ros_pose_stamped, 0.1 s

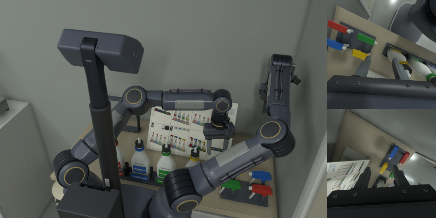R 454 -476 1198, 0 0 -100, -84 -55 0, 52. L 311 -296 1092, -9 -2 -100, -32 95 1, 52. Base. Camera -577 -304 1891, 80 20 -57, 24 -97 -1
right_pose: {position: {x: 0.4541, y: -0.4761, z: 1.1978}, orientation: {x: -0.880, y: 0.474, z: -0.002, w: 0.001}}
right_gripper: {position: 0.0521}
left_pose: {position: {x: 0.3108, y: -0.2955, z: 1.0916}, orientation: {x: 0.164, y: -0.985, z: 0.004, w: 0.045}}
left_gripper: {position: 0.0516}
base: {forward: 0.0000, left: 0.0000, turn_left: 0.000}

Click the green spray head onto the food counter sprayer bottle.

right_pose: {position: {x: 0.4542, y: -0.4762, z: 1.1978}, orientation: {x: -0.880, y: 0.474, z: -0.002, w: 0.001}}
left_pose: {position: {x: 0.3083, y: -0.3124, z: 1.0772}, orientation: {x: 0.287, y: -0.957, z: 0.015, w: 0.051}}
base: {forward: 0.0001, left: 0.0001, turn_left: 0.000}
